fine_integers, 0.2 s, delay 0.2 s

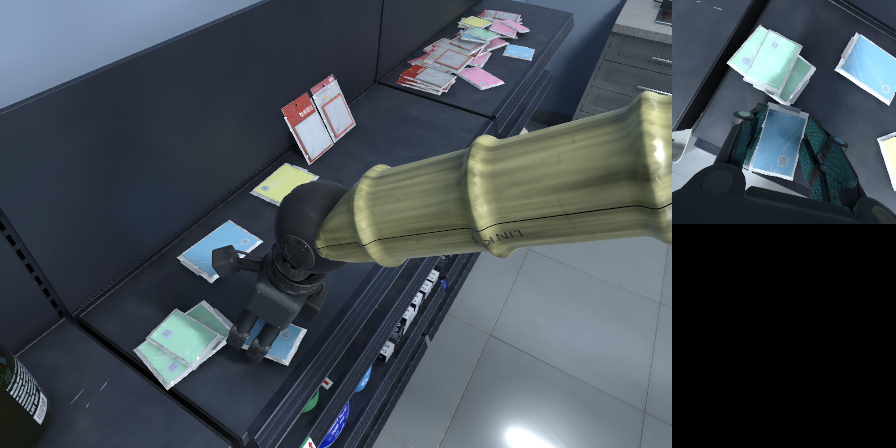R 903 -436 48, 31 -21 -93, -56 -83 0, 52. Camera 888 -92 555, -17 -70 -69, -98 21 3
90254,-43573,4847,28429,-8723,5545,5168

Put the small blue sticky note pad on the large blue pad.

92481,-50763,7912,28433,-8724,5540,4204
